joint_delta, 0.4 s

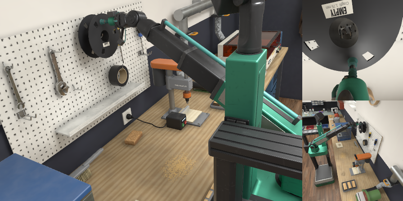R joints -81 119 148 151 18 -33 -15, 162 867 689, 0 100 -6, -100 0 0, 0. Torso joints 685. Camera -778 -4 880, 74 51 -43, 53 -84 -10

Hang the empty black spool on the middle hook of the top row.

R496482513513503518494500
